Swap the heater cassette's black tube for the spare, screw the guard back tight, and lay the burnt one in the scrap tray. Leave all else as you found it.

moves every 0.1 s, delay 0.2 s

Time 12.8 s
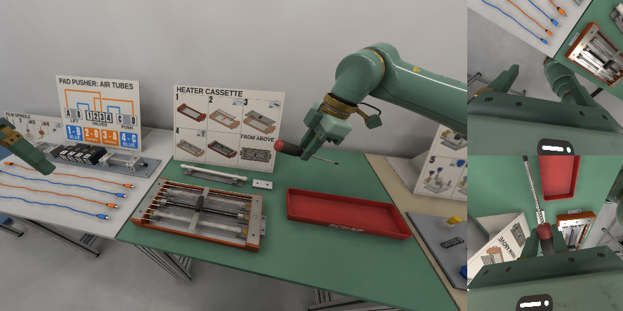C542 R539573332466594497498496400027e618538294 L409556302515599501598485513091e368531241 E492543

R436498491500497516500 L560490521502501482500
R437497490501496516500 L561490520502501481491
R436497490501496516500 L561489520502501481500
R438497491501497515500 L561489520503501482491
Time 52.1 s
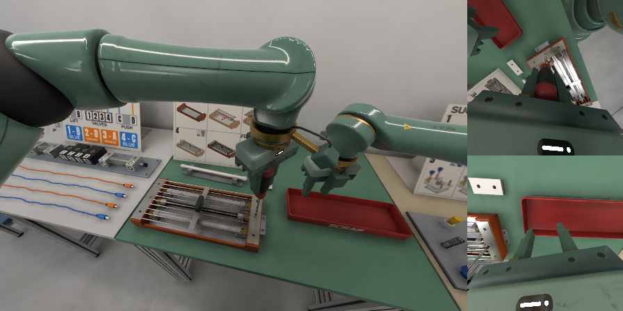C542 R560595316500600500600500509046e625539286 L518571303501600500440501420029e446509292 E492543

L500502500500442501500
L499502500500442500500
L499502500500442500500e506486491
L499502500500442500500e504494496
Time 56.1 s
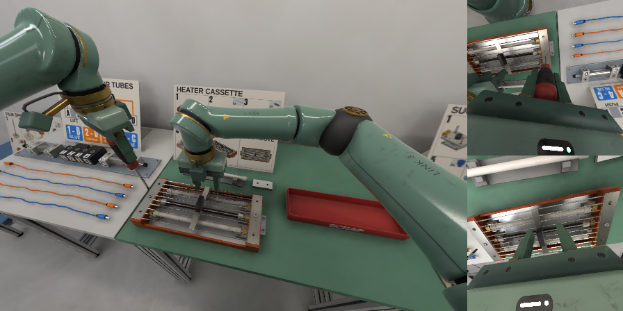C542 R482595320501600499599499483046e553543315 L437567321501600500420501560029e386535274 E492543

hold
hold
hold
L504503496
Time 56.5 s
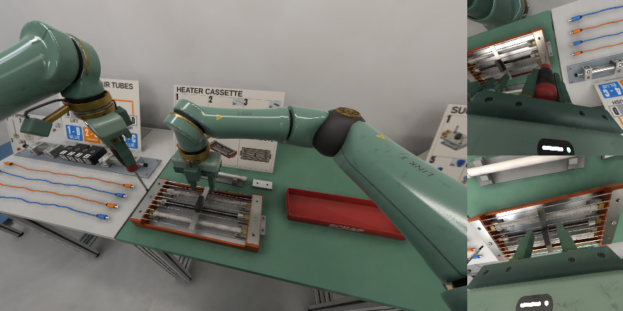C542 R480596321500600500599500483046e552543315 L436568321500600500422500563029e386536274 E492543

L507506493
L505505495
L501503498
R500500500 L498503499
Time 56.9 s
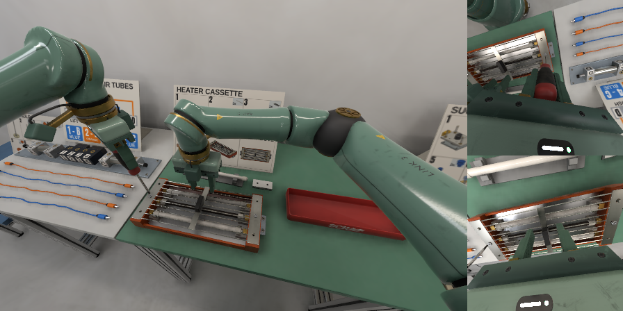C542 R480596321500600500599500483046e552543315 L438570319500600500422500563029e386537274 E492543

L497503498
L499503498
L501503499
L501502500
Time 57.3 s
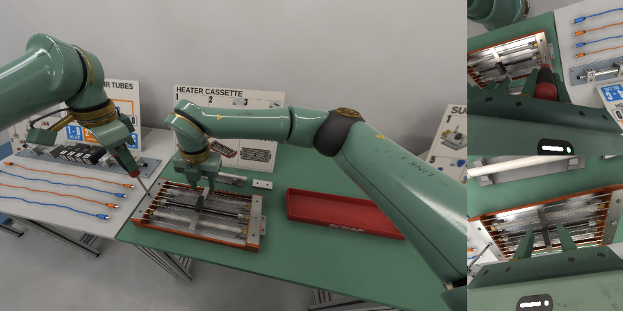C542 R480596321500600500599500483046e552543315 L437572319500600500422500562029e385538273 E492543

hold
hold
L500503500500476500500
L500503500500451500500
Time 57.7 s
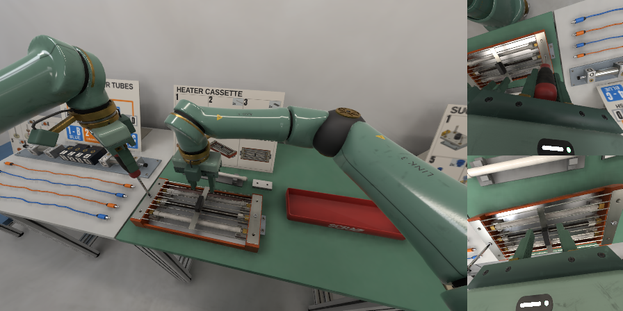C542 R480596321500600500599500483046e552543315 L438572319500600500419500559029e385538273 E492543

L500503500500442500500
L500502500500441500500
L500502500500440500500
L500502500500440500500
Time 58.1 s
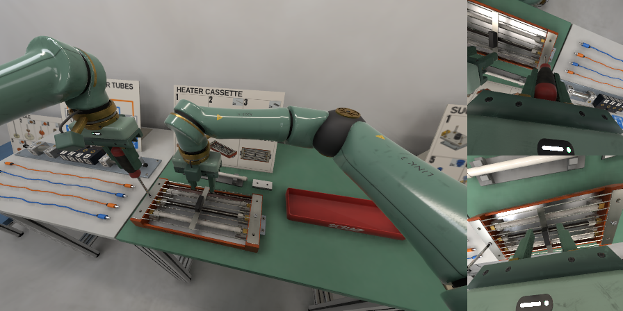C542 R480596321500600500599500483046e552543315 L438572319500600500401500487029e384532271 E492543

L500502499499440500500
L501502499499441500500
L501502499499441500500
L501502499499441500500
